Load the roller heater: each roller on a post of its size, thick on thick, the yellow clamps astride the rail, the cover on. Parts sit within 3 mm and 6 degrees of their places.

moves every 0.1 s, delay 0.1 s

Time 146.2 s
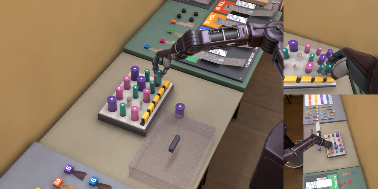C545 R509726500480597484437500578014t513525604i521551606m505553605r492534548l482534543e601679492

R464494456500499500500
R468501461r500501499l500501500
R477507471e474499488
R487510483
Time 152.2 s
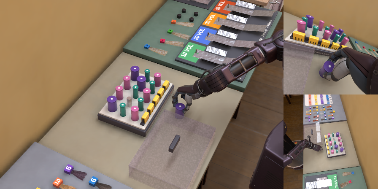C545 R532753485480597484437500577030t513517605i520561605m505561605r492534555l482533550e617691497

R496478499i499493499m500492498l501500498
R492466499t501513497r500500498e496479496
R483460500r500500498l500500498e491474495
R473457501e481474493
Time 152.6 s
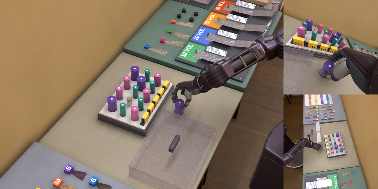C545 R531746485480597484437500577029t513518605i520561605m506560605r492534552l483533547e617687496

R462461502r500500498l500500498e470478491
R455468502
R450476503m499493498r500500498l500501498
R447482503
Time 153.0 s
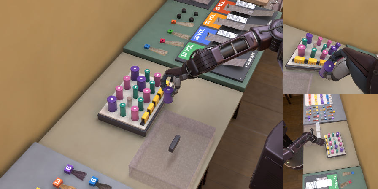C545 R519731486480597484437500577029t513518604i520561605m506560605r492534550l482533545e607678493

R446487503
R445491503r500501499l500501499
R450496503
R458501502e460506480
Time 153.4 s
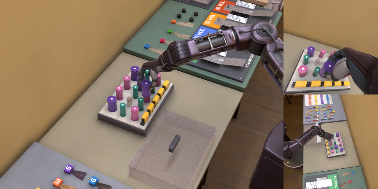C545 R498726487481597483436501577029t513518604i519561605m505560605r492534548l482534544e589678487

R470505501e472507485
R483507501i500493498r499501499l500501500
R493507500
hold
